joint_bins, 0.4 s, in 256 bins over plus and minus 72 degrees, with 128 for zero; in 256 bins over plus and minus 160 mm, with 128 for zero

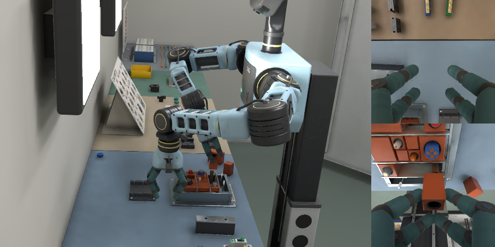R joints 79 28 -106 126 -84 75 6, 194 -41 1012, -44 0 -90, 0 -100 0, 23, tips 19 -19 131, 19 21 131, -19 6 126, -19 -5 126. L joints 108 76 -121 125 -95 76 48, 380 296 1050, 0 1 -100, 100 -1 0, 38, tips 19 27 131, 19 -27 132, -19 -27 131, -19 26 131. Torso joints 844. Base. Camera 436 1490 1722, -8 -93 -36, -100 6 6

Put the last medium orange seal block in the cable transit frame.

127 128 127 126 129 128 124 18 128 128 128 128 128 128 128 128 128 128 128 128 128 128 128 128 128 128 128 86 128 128 128 128 128 128 128 128 128 128 128 128 128 128 128 128
